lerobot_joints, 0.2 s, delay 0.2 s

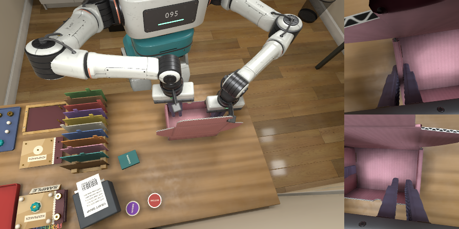R joints 112 31 -101 106 -75 77 -88, 437 -72 108, 9 13 -99, -32 -94 -15, 15. L joints 95 25 -95 90 -86 87 -127, 483 88 34, 1 0 -100, -22 -98 0, 9. Torso joints 260. Base. Camera 709 -229 791, -36 19 -91, 34 94 6
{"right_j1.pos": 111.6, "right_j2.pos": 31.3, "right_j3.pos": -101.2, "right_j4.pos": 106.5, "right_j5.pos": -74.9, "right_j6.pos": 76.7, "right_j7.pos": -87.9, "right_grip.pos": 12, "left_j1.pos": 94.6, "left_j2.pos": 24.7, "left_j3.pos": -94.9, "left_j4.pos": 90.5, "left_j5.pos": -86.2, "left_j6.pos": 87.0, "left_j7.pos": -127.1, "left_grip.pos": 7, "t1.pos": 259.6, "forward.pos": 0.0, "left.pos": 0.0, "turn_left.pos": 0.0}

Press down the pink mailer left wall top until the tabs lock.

{"right_j1.pos": 111.1, "right_j2.pos": 30.5, "right_j3.pos": -102.1, "right_j4.pos": 118.3, "right_j5.pos": -92.5, "right_j6.pos": 58.1, "right_j7.pos": -55.2, "right_grip.pos": 12, "left_j1.pos": 94.1, "left_j2.pos": 24.6, "left_j3.pos": -95.2, "left_j4.pos": 90.3, "left_j5.pos": -86.6, "left_j6.pos": 86.4, "left_j7.pos": -127.2, "left_grip.pos": 6, "t1.pos": 260.1, "forward.pos": 0.0, "left.pos": 0.0, "turn_left.pos": 0.0}
